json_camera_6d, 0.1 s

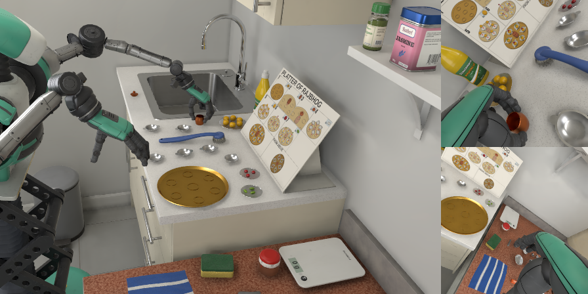R -244 25 1064, -6 87 50, 99 -3 17, 96, tips 15 -12 123, 21 106 124, 4 106 125, -13 107 122, -28 104 102. L -83 -117 1781, -7 86 50, -98 -14 12, 33, tips 15 -21 125, 24 -69 126, 6 -70 126, -10 -40 67, -21 -39 59. Base. Camera 813, 6 -87 -50
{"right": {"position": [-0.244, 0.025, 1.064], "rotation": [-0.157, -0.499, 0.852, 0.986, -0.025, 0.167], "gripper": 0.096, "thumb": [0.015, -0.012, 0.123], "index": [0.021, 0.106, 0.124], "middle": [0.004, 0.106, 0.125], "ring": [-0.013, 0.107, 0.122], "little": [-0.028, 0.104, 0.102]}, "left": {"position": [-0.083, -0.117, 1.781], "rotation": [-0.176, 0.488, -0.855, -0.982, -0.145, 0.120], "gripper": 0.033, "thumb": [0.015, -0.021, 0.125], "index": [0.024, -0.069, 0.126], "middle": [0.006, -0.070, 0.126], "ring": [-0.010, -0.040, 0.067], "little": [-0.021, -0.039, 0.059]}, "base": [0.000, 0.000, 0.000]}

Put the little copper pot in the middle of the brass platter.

{"right": {"position": [-0.244, 0.025, 1.064], "rotation": [-0.157, -0.499, 0.852, 0.986, -0.026, 0.167], "gripper": 0.096, "thumb": [0.015, -0.012, 0.123], "index": [0.021, 0.106, 0.124], "middle": [0.004, 0.106, 0.125], "ring": [-0.013, 0.107, 0.122], "little": [-0.028, 0.104, 0.102]}, "left": {"position": [-0.083, -0.122, 1.778], "rotation": [-0.176, 0.488, -0.855, -0.982, -0.145, 0.120], "gripper": 0.018, "thumb": [0.015, -0.025, 0.124], "index": [0.024, -0.067, 0.125], "middle": [0.006, -0.068, 0.125], "ring": [-0.010, -0.040, 0.065], "little": [-0.021, -0.039, 0.059]}, "base": [0.000, 0.000, 0.000]}
